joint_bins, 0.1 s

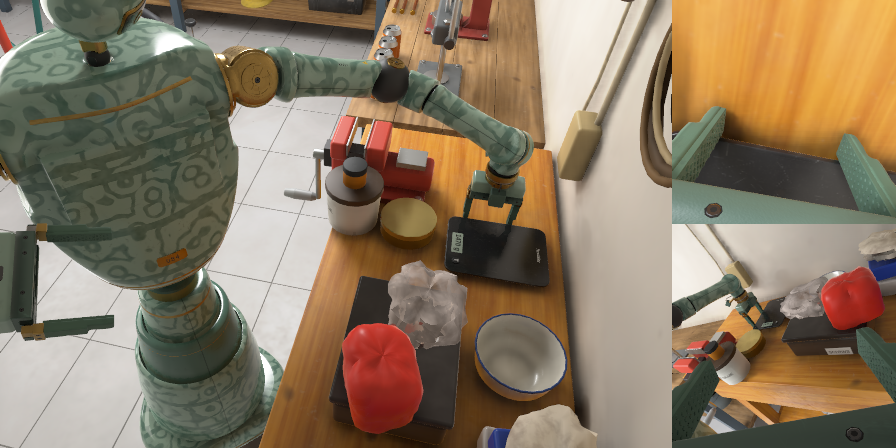R joints 46 56 -21 131 -88 62 -18, 383 -113 363, 23 94 -26, 91 -30 -28, 110. L joints 23 77 -28 61 110 -92 -40, 341 679 17, 0 0 -100, 70 72 0, 89. Torso joints 417. Camera 881 -85 878, -59 37 -72, 53 85 1

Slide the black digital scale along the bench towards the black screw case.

128 128 128 128 128 128 128 255 136 123 126 130 124 122 136 207 128
